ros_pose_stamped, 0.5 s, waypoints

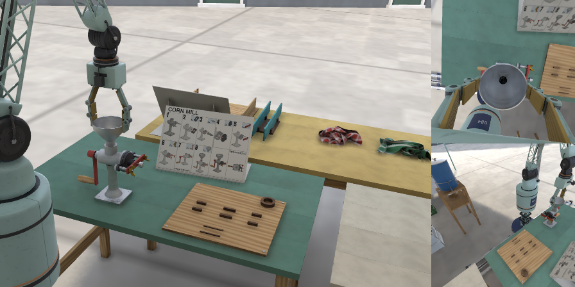R 471 -102 314, 0 0 -100, 0 -100 0, 125. Base. Camera -891 -975 1010, 86 28 -43, 33 -94 5
pose: {position: {x: 0.4708, y: -0.1016, z: 0.3144}, orientation: {x: -1.000, y: 0.001, z: 0.001, w: 0.001}}
gripper: {position: 0.1245}
base: {forward: 0.0000, left: 0.0000, turn_left: 0.000}

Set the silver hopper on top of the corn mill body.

pose: {position: {x: 0.4707, y: -0.1016, z: 0.2972}, orientation: {x: -1.000, y: 0.001, z: 0.001, w: 0.000}}
gripper: {position: 0.1154}
